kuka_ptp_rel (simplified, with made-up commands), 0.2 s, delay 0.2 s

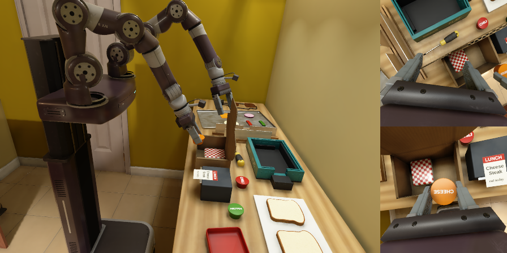R joints -28 -5 94 62 90 -14 115, 445 -45 155, 52 0 -86, -1 -100 -1, 52. L joints 0 53 -12 106 58 19 88, 575 123 225, 36 -28 -89, -63 -78 0, 89. Torso joints 881. Base. Camera 421 -920 606, -1 91 -42, 100 4 6

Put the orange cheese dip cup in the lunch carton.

R: PTP_REL {A1 2.72, A2 13.90, A3 -11.07, A4 -2.88, A5 0.65, A6 1.25, A7 -2.63}
R: GRIP(50.4)
L: PTP_REL {A1 -0.01, A2 0.66, A3 0.23, A4 -0.24, A5 1.53, A6 -0.33, A7 -1.62}
SET_torso({t1 5.4})
